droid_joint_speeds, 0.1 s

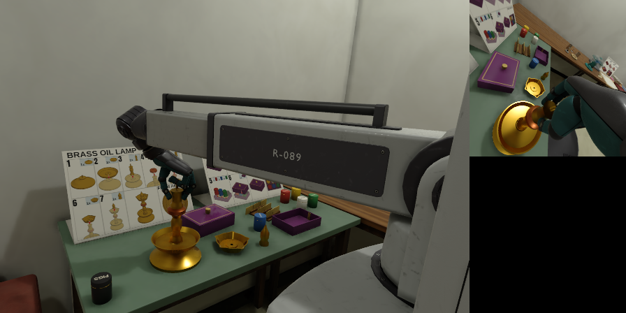R joints -21 89 175 -31 -107 119, 655 131 198, 2 1 -100, -21 -98 -2, 25, tips 13 27 122, 24 66 123, 5 67 123, -7 28 64, -17 31 56. Torso joints 694. Base. Camera -84 381 493, 84 -49 -22, -49 -87 6

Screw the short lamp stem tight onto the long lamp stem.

[-0.04, -0.01, -0.217, -0.24, 1.13, -1.55, 0.61, 0.005, -0.017, 0.000, 0.001, 0.020, 0.000, 0.000, 0.022, 0.001, -0.005, 0.005, 0.031, -0.001, -0.005, 0.033, 0.000, 0.000, 0.000, 0.00]
